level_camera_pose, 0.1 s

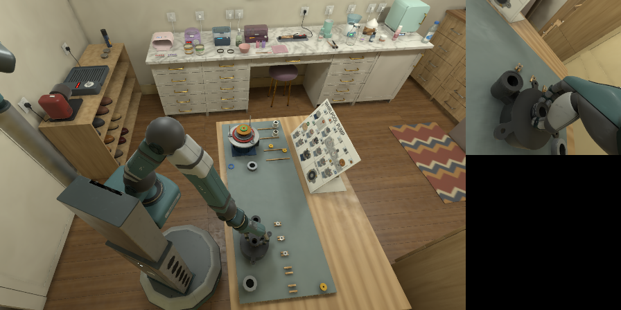R 83 958 324, -2 99 -16, 99 0 -13, 33, tips 13 25 124, 21 72 125, 4 76 125. Base. Camera 1921, 0 78 63, 100 0 0
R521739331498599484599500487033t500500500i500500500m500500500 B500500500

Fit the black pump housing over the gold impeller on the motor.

R521739331498600492597500475018t505525492i499483496m500491498
